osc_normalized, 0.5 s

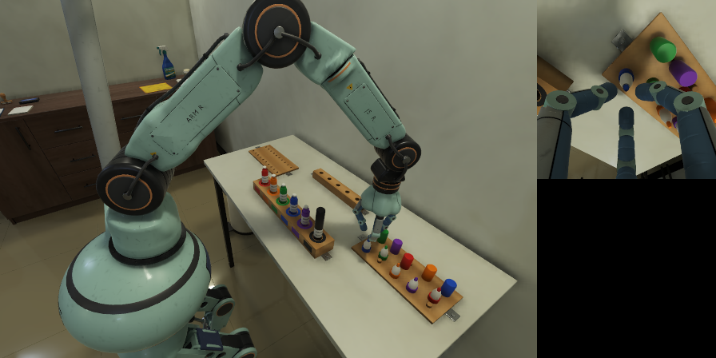R 467 -212 84, 0 0 -100, 26 -97 -1, 24, tips 0 -20 146, 17 10 146, -17 10 146. Base. Camera -7 -508 609, 39 72 -58, 87 -49 -2

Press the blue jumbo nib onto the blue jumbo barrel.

[-0.009, -0.006, -0.195, 0.000, 0.000, 0.000, 0.67, 0.000, 0.000, 0.000, 0.000, 0.000, 0.000, 0.000, 0.000, 0.000, 0.000, 0.000, 0.000]
